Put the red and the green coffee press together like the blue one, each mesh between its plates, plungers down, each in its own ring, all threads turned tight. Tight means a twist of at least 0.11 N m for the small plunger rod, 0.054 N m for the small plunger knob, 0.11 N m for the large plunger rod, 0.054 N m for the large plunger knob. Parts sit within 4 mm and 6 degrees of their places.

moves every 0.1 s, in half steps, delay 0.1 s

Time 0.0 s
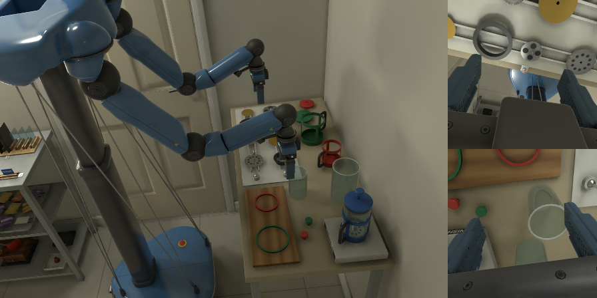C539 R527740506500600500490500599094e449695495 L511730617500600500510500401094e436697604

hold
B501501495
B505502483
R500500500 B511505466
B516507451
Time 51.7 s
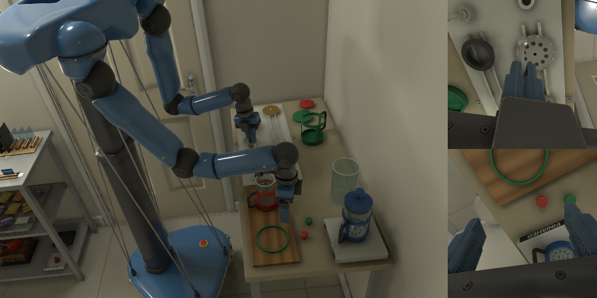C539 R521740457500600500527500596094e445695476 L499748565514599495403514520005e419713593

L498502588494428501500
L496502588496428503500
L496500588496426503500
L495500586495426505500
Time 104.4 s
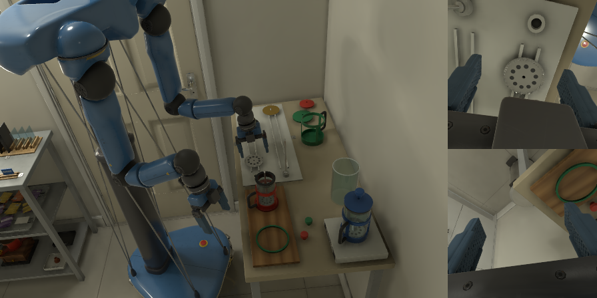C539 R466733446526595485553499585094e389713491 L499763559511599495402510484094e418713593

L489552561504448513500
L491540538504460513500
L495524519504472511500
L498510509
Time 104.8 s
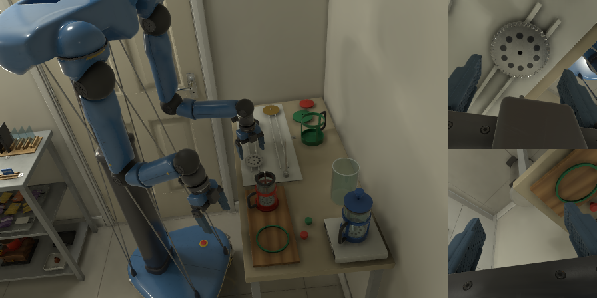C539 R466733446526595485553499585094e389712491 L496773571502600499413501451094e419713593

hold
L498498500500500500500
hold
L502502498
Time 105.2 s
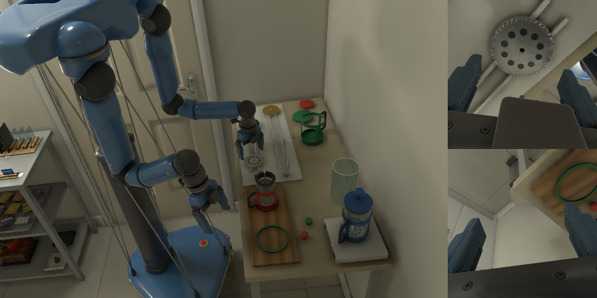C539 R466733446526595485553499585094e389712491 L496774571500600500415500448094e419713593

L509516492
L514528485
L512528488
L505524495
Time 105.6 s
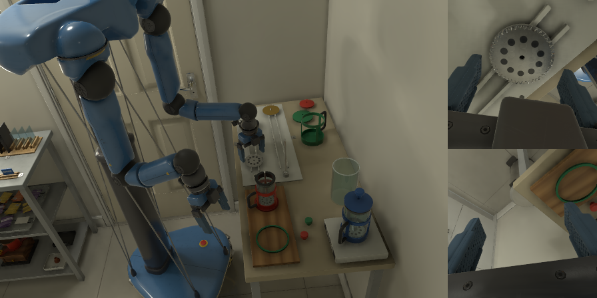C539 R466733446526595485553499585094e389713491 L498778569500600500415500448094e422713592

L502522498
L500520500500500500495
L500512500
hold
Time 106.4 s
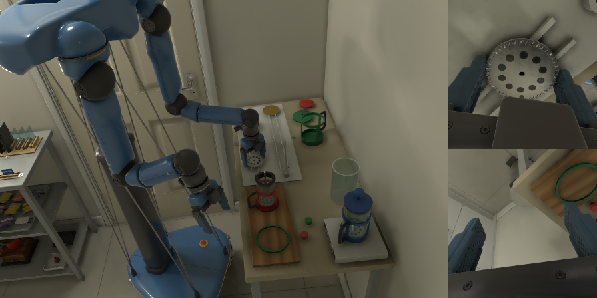C539 R466733446526595485553499585094e389713491 L499783569500600500415500448084e423713592

hold
L500494500500500500495
L500472500
L501450504500498500500
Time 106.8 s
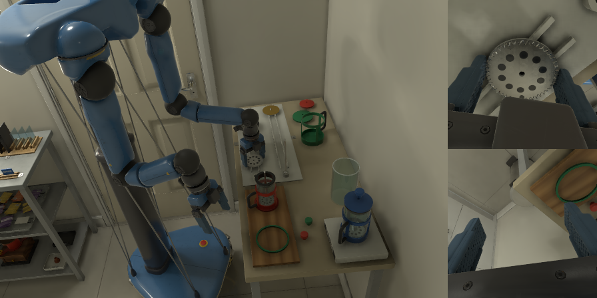C539 R466733446526595485553499585094e389713491 L498782569500600500415500448083e422713592

L496452523500486500500
L492464546500470500500
L487474576500450500500
L484478601500436500500
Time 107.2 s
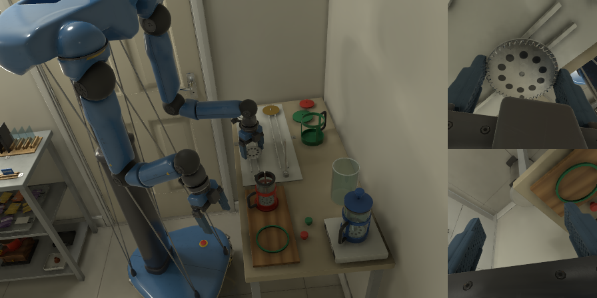C539 R466733446526595485553499585094e389713491 L497772576500600500425500434083e418713593

L484476613500428500500
L482474615502428502500
L483476609502432502500
L485482596502436500500
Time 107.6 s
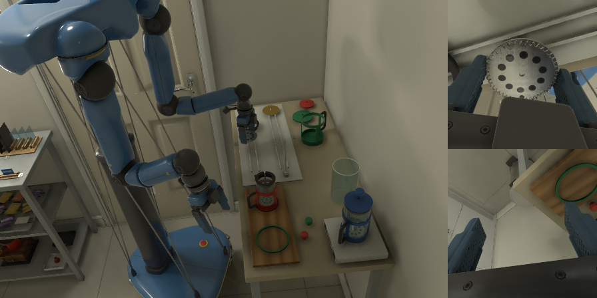C539 R465733446526595485553499585094e389712491 L493767601500600499469499405083e414712591

L487488576502450500500
L491492552502466502500
L497496527502482502500
hold
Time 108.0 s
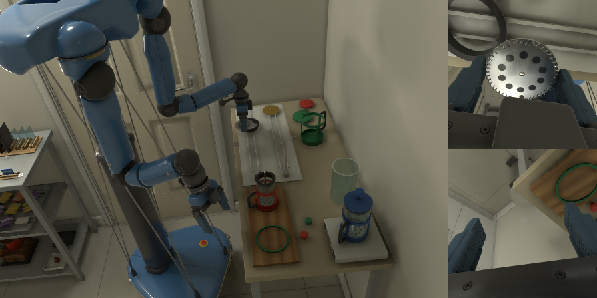C539 R466733446526595485553499585094e389712491 L491764615500600500502500400083e415712590

hold
hold
hold
hold
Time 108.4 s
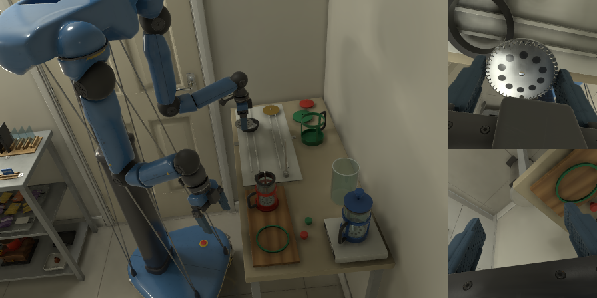C539 R466733446526595485553499585094e389713491 L491765615500600500503500400083e415712590

B504501500
B510503500
B517506500
L506502501 B524508500
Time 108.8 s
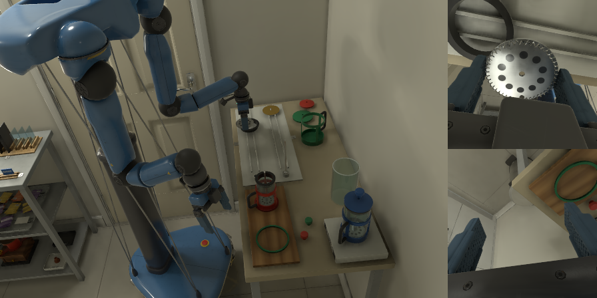C539 R469732446526595485553499585094e393712491 L494764616500600500503500400083e419712590

B529509500
B533510500
B536511500
B537512500
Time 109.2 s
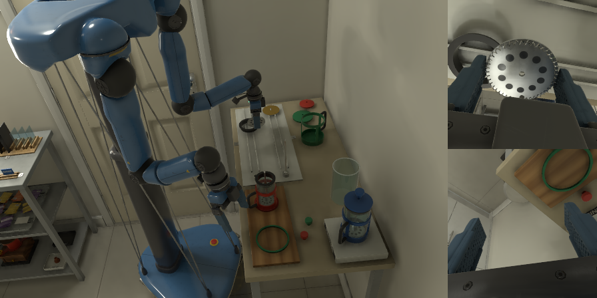C539 R485733447526595485553499585094e408713491 L510765616500600500503500400083e435712590

B536512501
B534511501
B532510500
B528509500
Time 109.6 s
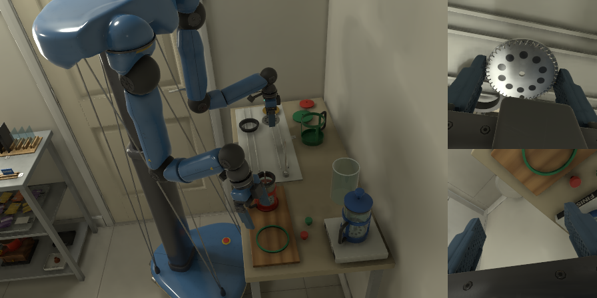C539 R501733448525595485553500585094e424713492 L527765617500600500503500400083e451712591

B523507500
B516505500
B509503500
hold
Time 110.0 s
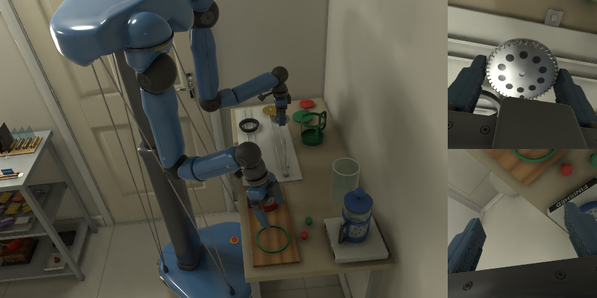C539 R510733448525596485553500585094e432713492 L535765617499600500503500400083e459712591

hold
hold
hold
hold
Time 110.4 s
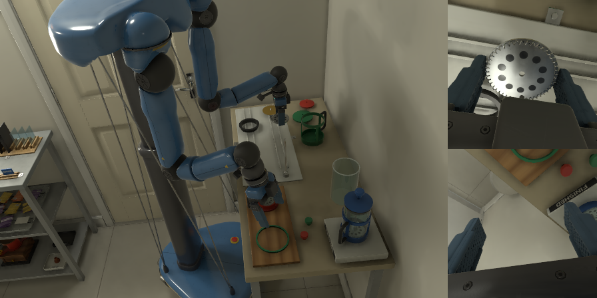C539 R508733448526595485553499585094e432712492 L534764617500600500503500400083e459712591

hold
hold
hold
hold
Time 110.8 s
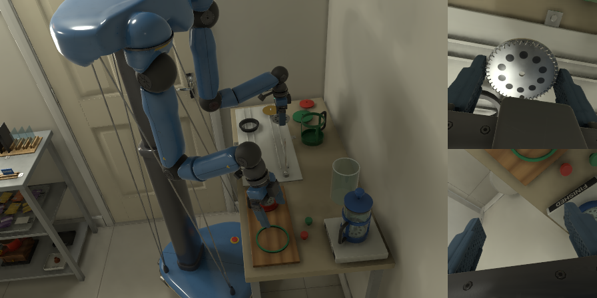C539 R510733448525595485553499585094e432713492 L535765617500600500503500400083e459712591

L493504528500482500500
L490512559500462500500
L489520583500446500500
L488526600500434500500
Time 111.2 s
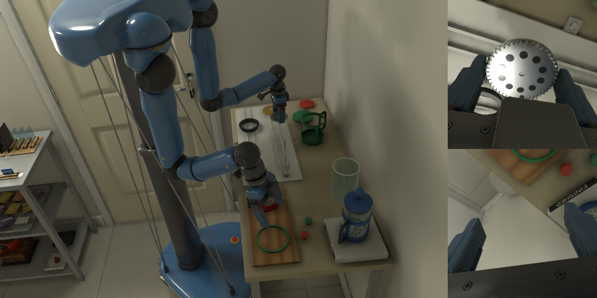C539 R509733448526595485553499585094e432712492 L532767628500600500528500404083e462713592

L485532608500430500500
L485532610502430500500
L484528602502434500500
L486522590502442502500
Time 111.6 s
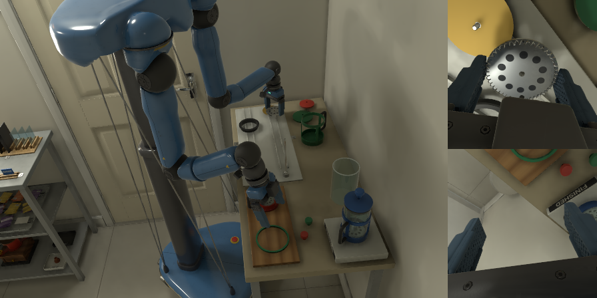C539 R509733448526595485553499585094e432713492 L529774652500600499572499431083e470712598

L490514571502454502500
L492508548502468500500
L496504525502484500500
L499500506500494500500
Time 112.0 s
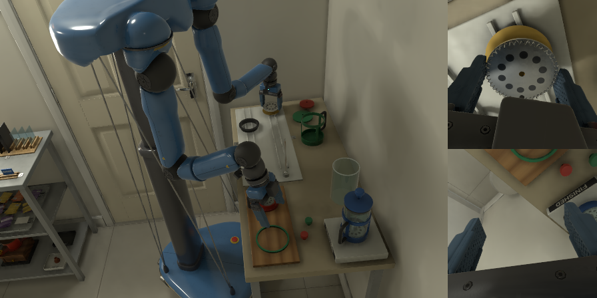C539 R509733448526595485553499585094e432713492 L527777663500600500587500452083e474712603

hold
hold
hold
hold
L498504502
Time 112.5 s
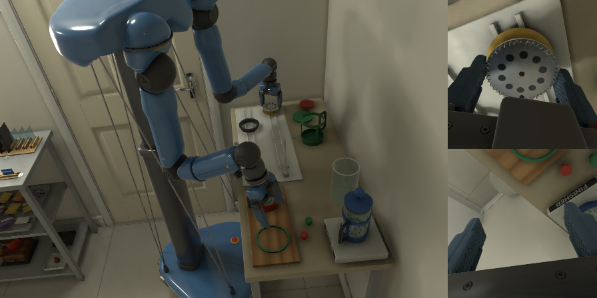C539 R509733448526595485553499585094e432713492 L527777663500600500588500452083e474712603

L497508505
L497508505
L500508502
L500510500
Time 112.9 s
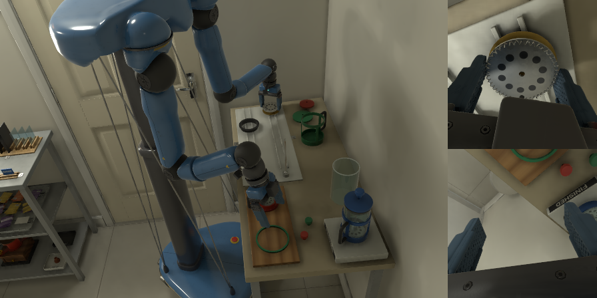C539 R509733448526595485553499585094e432713492 L527779664500600500588500452083e475712604

L500512498
L500514500
L500514500
L500508500
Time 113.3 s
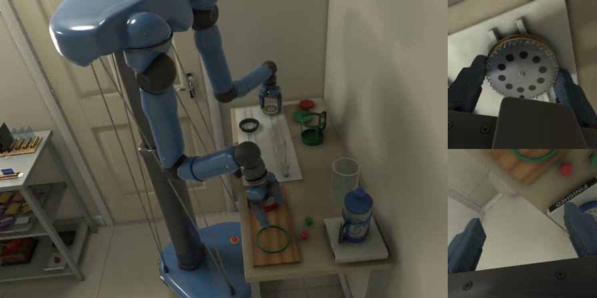C539 R509733448526595485553499585094e432713492 L527782664500600500588500452083e475712604

hold
hold
L500502500500500500511
hold
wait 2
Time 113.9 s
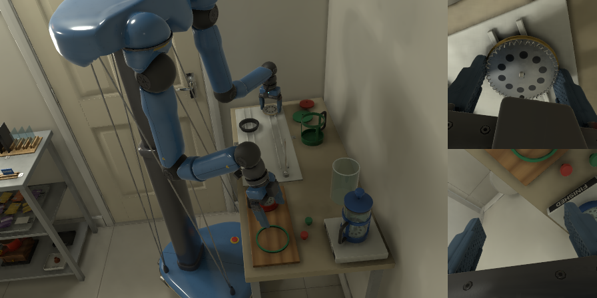C539 R509733448526595485553499585094e432712492 L527782664500600500588500452083e475712604

hold
hold
L500484500
L502456500
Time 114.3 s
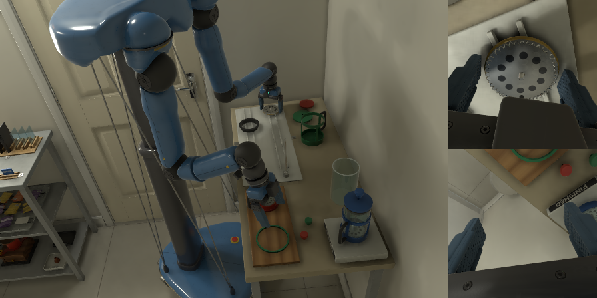C539 R509733448526595485553499585094e432713492 L527781664500600500588500452094e475712604

L525454502504502497500
L568478504511504492500
L603496508516506489500
L618502509520508488500
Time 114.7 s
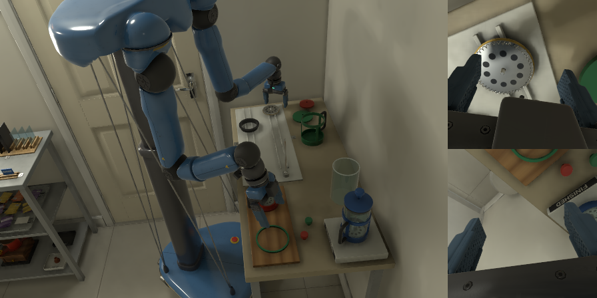C539 R509733448526595485553499585094e432713492 L540775665505600507586499450094e479711606

L621502508520508488500
L617502507518506489500
L601500506516506489500
L574498503515504491500
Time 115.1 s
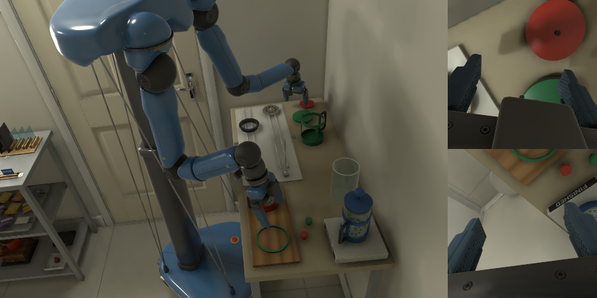C539 R509733448526595485553499585094e432712492 L565775667513597521584500445094e491707611

L543498502509502494500
L516498501
L504498501
hold
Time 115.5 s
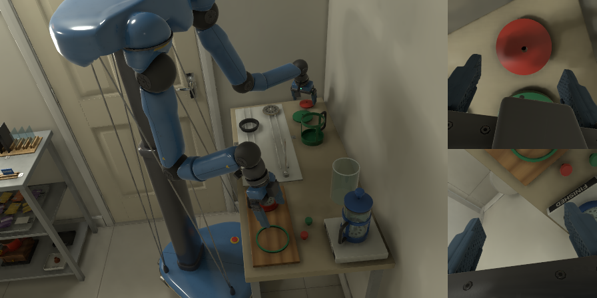C539 R509733448526595485553499585094e432712492 L571775667516596525583500445094e494706611

hold
L506514511
L514528522500500498493
L514530522
L509526515
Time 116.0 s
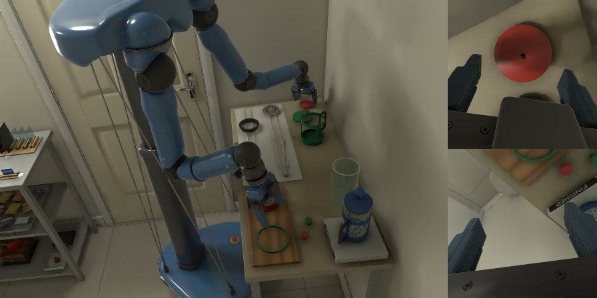C539 R509733448526595485553499585094e432712492 L573779670517596524583500445094e498704614

L506522509500500500495
L503518506
L501510504
hold
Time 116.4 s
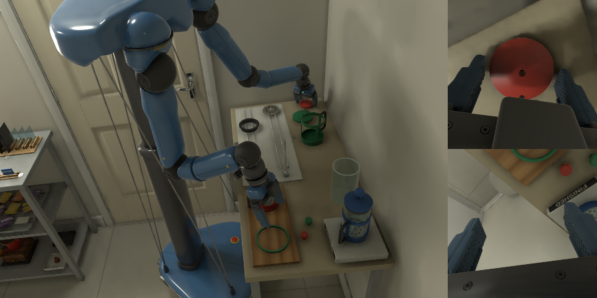C539 R509733448526595485553499585094e432712492 L574784672517596524583500445085e501702616

hold
L500500498500502500493
hold
L500498500500500500493
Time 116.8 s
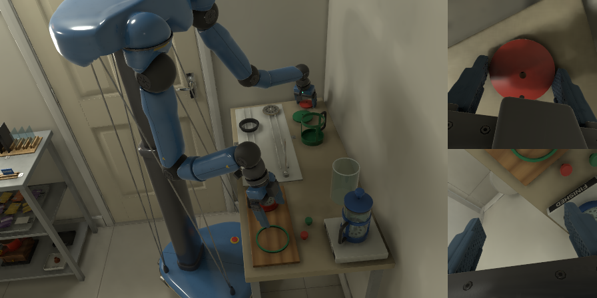C539 R509733448526595485553499585094e432713492 L574784672517596524583500444078e501702616

hold
L500500500500500500493
L500500500
L500496500500500500493
L500478500
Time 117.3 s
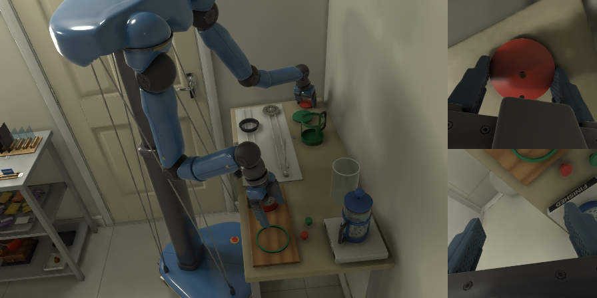C539 R509733448526595485553499585094e432713492 L574784672517596524583500444075e501702616

L500460500
L500456500
L498462500
L498478500
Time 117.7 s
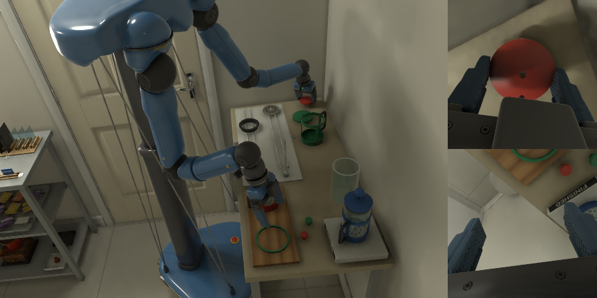C539 R509733448526595485553499585094e432712492 L574776672517596524583500444075e499704615

L500494500
hold
hold
hold
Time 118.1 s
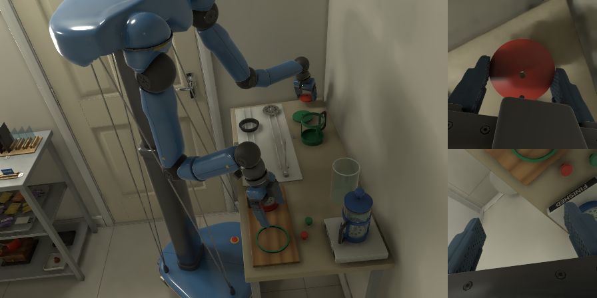C539 R509733448526595485553499585094e432713492 L574775672517596524583500444075e499704615

hold
L488484470500512500500
L476468435500526500500
L468456412502536500500
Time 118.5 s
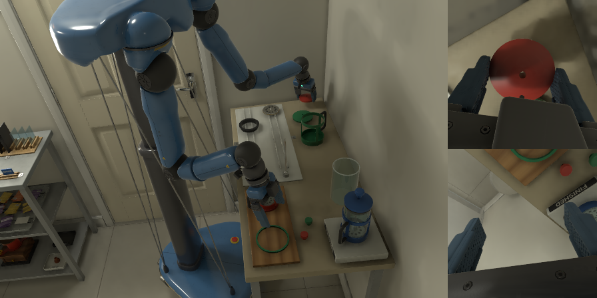C539 R509733448525595485553500585094e432713492 L572771665519596522577500437075e493707610

L463448399500540500500
L460446391500542500500
L460448391500544500500
L460450389498544500500
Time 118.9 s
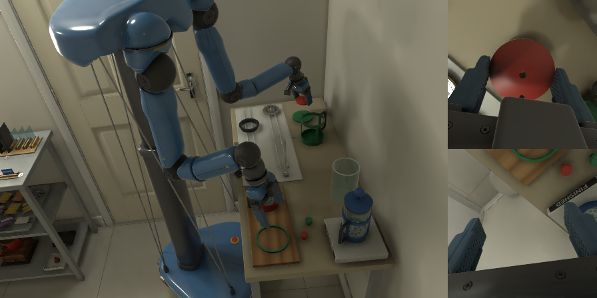C539 R509733448526595485553499585094e432713492 L564760642526595516554500416075e477712599

L460450389498544500500
L460450389500544500500
L458452390500544502500
L457452388498542502500
